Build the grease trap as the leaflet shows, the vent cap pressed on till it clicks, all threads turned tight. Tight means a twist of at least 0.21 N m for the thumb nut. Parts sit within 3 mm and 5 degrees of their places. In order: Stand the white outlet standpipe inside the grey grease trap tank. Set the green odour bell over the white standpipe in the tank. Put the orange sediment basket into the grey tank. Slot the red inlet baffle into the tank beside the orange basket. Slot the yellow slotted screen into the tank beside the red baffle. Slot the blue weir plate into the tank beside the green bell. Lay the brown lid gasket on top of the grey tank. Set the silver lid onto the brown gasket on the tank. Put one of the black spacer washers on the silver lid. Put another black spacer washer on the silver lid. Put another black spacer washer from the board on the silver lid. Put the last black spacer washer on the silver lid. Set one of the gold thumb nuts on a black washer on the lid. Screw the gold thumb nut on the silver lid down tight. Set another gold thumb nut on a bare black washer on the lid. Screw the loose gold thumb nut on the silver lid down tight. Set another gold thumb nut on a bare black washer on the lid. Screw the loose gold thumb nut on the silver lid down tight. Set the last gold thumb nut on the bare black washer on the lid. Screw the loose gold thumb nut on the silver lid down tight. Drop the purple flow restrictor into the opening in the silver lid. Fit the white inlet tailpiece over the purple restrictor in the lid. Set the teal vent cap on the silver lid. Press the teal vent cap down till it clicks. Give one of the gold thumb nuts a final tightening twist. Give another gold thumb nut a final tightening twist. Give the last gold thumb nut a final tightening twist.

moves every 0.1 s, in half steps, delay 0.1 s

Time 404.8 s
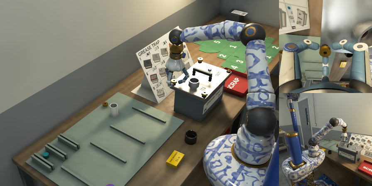C535 R541718574501600500548500413036t500474632i523513633m477513632e610636536

R499498498500512500500t500503498i495497497m505497497
R499498498500524500500t500506495i490494492m509495493
R500500500500538500500t500512492i484491487m515491488
R500498500500566500500t500511494i486492490m512492491
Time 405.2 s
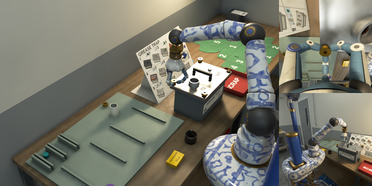C535 R541718573501600500539499408024t500479631i518510631m483510631e610635535

R500496500500594500500t500507496i491495494m507494495
R500496500500604500500t500507496i490494494m508494495
R500498500500608500500t500509494i488493492m510493493e485482481
R502498499500608500500t500511493i486492490m512492491
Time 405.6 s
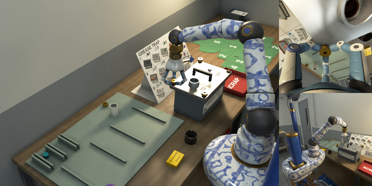C535 R541719573500600500479500402023t500480631i517510631m484510630e606632531

R502498499500608500500i486491489m513491490
R502498499500608500500
R502498499500608500500i487491490
R502496499500608500500
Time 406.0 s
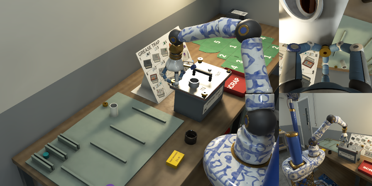C535 R541719574500600500415500448022t500480631i516510631m484510630e602628527

R500496497500606500500e484492484
R500496497500606500500
R500498497498606501500
R500498497500608500500
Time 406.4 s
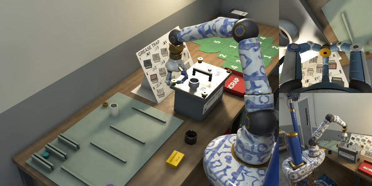C535 R541719574500600500403500525022t500480631i516510631m484510630e598626523

R500496497500608500500
R500496497500606500500
R500498497500608500500m512490491
R499498496500606500500
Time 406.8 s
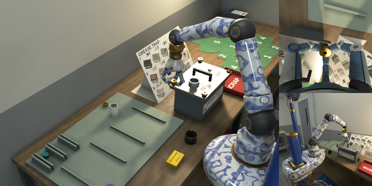C535 R541719574500600500452500588022t500480631i516510631m484510630e593624520

R499496496500606500500
R499496496500608500500e488496489
R499498496500608500500
R498498497500606500500
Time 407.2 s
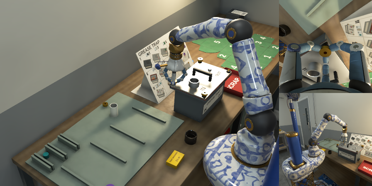C535 R541719574500600500530500596022t500480631i517509631m485511630e590623517

R496496498500604500500t500511493m509487491
R500500500500496500500
Ri482497490m507483491
hold
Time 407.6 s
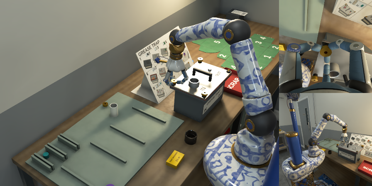C535 R542719574500600500570500572023t500480631i519506631m486512630e587623515

hold
hold
R499500498500514500500
R499500498500526500500
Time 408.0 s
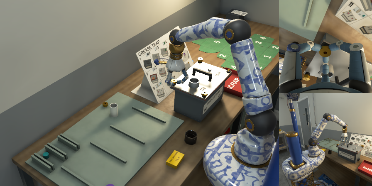C535 R541719574500600499562500578022t500480631i517508631m484510630e588623516

R499500498500532500500
R499500498500534500500
R500498500500534500500
R501498502500530500500
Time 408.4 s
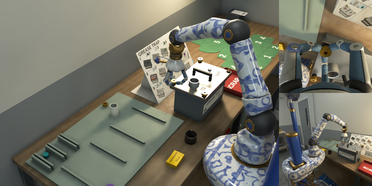C535 R541719573500600499578500563022t500481630i518507631m483507630e587623515

R501500502500520500500i482497489m511491491
hold
hold
Rt500508495i485498492m508493494
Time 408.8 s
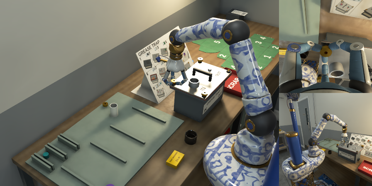C535 R541719573500600499585500552022t500481630i519507631m484507630e586623514

Rt500503498i495499498m503497498
Rt500499500i500500501m499500500
Rt500499500i500501500m499500500
Rt500498500i500501500m498500500
Rt500498500i501502500m498501500
Rt500496500i503502500m497502500
R500500500
hold
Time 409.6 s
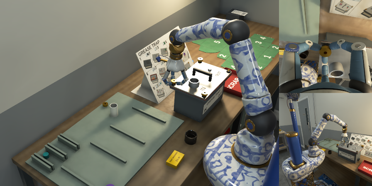C535 R541719574500600499586500551029t500476631i522508632m481509630e586623514

Ri500502501m498502501
Rt500499501i500503500m498503501
Ri500503501m498503502
hold
Rt500500501i500502501
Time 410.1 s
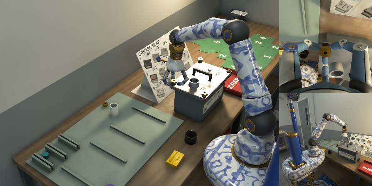C535 R541719574500600499586500551036t500473632i523512632m478513632e586623514

hold
R500494500t500498500i502502500m498502500
R495474496t500493502i507504503m493504503
R485454489501498502500t500490507i511507509m489507509
R456454472506492505500t500486513i514508513m489506511
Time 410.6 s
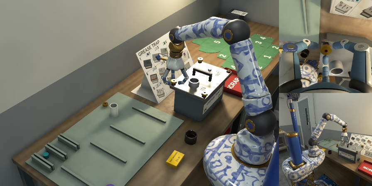C535 R541715573500600499586500551046t500469634i527515635m473516634e586622513

R428466460511486512500t500486511i512507510m490506509
R409476464514482512500t500491506m492505506
R400482475515482514500t500494502
R395492490518482515500t500499499
